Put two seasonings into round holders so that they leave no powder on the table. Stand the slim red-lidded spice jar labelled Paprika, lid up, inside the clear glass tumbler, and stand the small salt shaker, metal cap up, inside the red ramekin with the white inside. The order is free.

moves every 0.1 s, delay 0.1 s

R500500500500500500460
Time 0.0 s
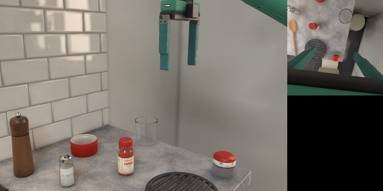C513 R526525444500600500563500577128e519470348

R496505498501500502460
R490513494503499504460
R481523489506499507467
R473532485509499510500
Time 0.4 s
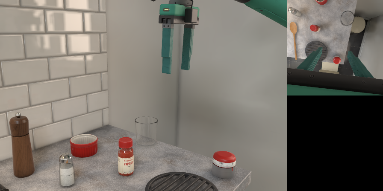C513 R522531441494600504563500578062e519473342

R469538482510498513500e503523454
R468540481511498514500e506525453
R467540480511498514500e507530453
R467539480511498513500e509535454
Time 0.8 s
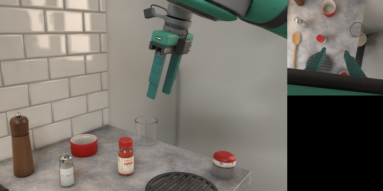C513 R508548433474595519560501580062e521485323

R468538481511498513500
R469537481510498513500
R475530484508499511500
R482521489506499509500
